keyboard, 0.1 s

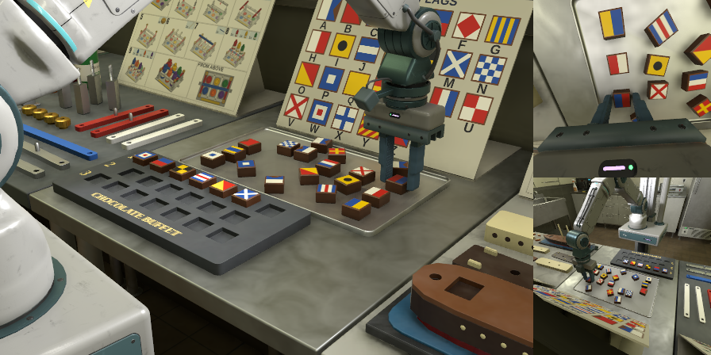R 198 398 892, 1 100 0, -71 1 70, 38. Camera 423, -1 41 91, 100 2 0

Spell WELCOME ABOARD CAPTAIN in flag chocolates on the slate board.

> x38
